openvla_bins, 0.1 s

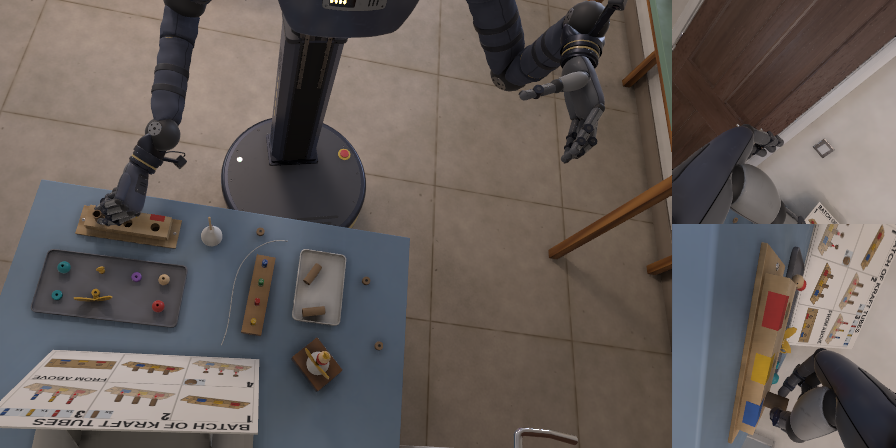R -513 -23 1165, -90 38 19, 31 89 -32, 4, tips 15 34 124, 15 63 125, 6 45 64, -10 43 57, -22 41 52. L 342 -162 847, -80 55 -23, -59 -79 16, 96, tips 15 12 123, 21 -106 124, 4 -106 125, -13 -107 122, -28 -104 102. Camera 1194, 17 -37 -92

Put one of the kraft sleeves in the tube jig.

128 128 128 128 128 128 17 128 127 128 128 130 128 128 128 128 128 128 128 128 128 128 128 128 128 128 128 128 255 128 128 128 128 128 128 128 128 128 128 128 128 128 128 128
